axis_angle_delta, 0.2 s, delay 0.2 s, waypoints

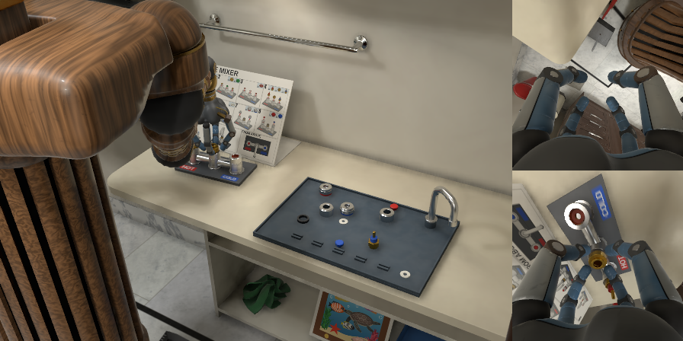R 755 85 96, 0 -1 -100, -29 96 -1, 44, tips 0 -32 179, 32 0 179, 0 32 179, -32 0 179. L 436 300 276, 0 0 -100, -26 -96 0, 60, tips 0 40 179, 39 0 179, 0 -40 179, -40 0 179. Base. Camera -692 -786 1067, 75 37 -54, 40 -91 -6

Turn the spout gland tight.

right position: 0.0 -0.1 -0.1; rotation: 0.00 0.00 1.00 59.1; gripper: 4.5; thumb: 0.0 0.0 0.0; index: 0.0 0.0 0.0; middle: 0.0 0.0 0.0; ring: 0.0 0.0 0.0
left position: 0.0 0.0 0.0; gripper: 6.0; thumb: 0.0 0.0 0.0; index: 0.0 0.0 0.0; middle: 0.0 0.0 -0.1; ring: 0.0 0.0 0.0
base: 0.0 0.0 0.0
